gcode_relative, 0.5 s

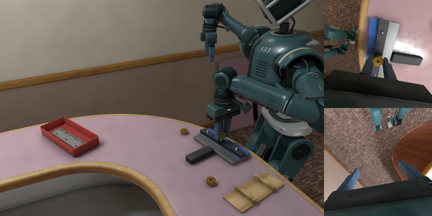R 304 -178 177, 0 0 -100, 0 100 0, 110. L 361 352 55, 0 0 -100, 89 45 0, 28. Base. Camera 584 1175 590, -2 -89 -45, -100 5 -5

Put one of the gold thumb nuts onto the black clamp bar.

T2 G91 G1 X0.4 Y0.2 Z-6.5 A0.0 B0.0 C0.0 S23.3
